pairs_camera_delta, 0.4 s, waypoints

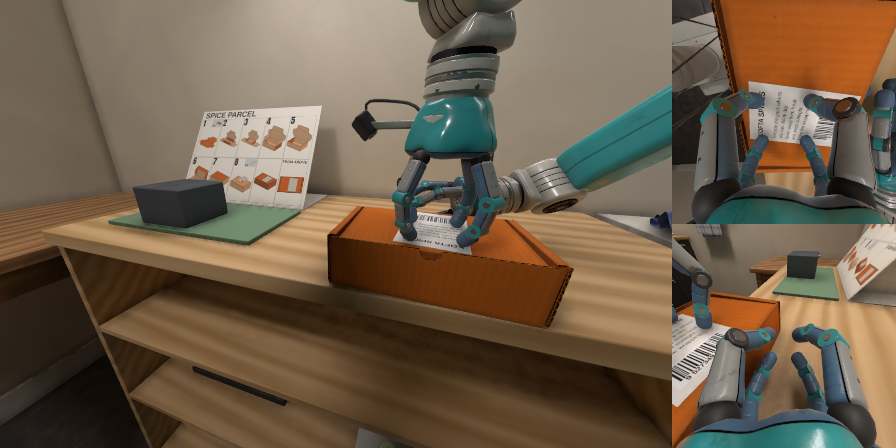R 128 -21 381, -98 18 12, 18 42 89, 29, tips 0 -21 123, 21 0 123, 0 21 123, -21 0 123. L 115 0 260, 1 93 37, -45 -32 83, 59, tips 0 37 123, 38 0 123, 0 -36 123, -37 0 123. Base. Camera 162, 0 -94 -33

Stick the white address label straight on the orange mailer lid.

R: position x=+0 y=+0 z=+1 grip=+1 thumb thumb_x=+0 thumb_y=+0 thumb_z=+0 index index_x=-1 index_y=+0 index_z=+0 middle middle_x=+0 middle_y=+0 middle_z=+0 ring ring_x=+0 ring_y=+0 ring_z=-1 | L: position x=+10 y=-5 z=+22 rotation rx=+0.5 ry=+0.0 rz=-0.1 grip=+1 thumb thumb_x=+0 thumb_y=+0 thumb_z=-1 index index_x=-2 index_y=+0 index_z=+0 middle middle_x=+0 middle_y=-2 middle_z=+1 ring ring_x=+1 ring_y=+0 ring_z=+0
